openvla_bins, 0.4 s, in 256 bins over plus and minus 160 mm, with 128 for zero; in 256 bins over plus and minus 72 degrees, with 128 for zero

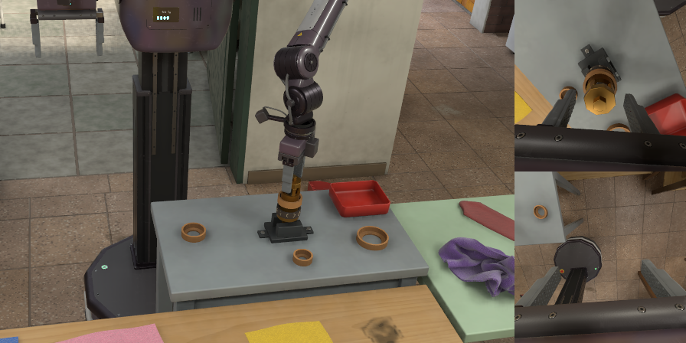R -383 -248 1555, -8 84 54, -96 7 -26, 110. L 80 17 1743, -8 84 53, 38 -47 80, 65. Base. Camera 1094, 8 -84 -53

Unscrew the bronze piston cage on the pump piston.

128 128 128 128 128 128 255 127 139 135 128 131 130 151 128 128 128
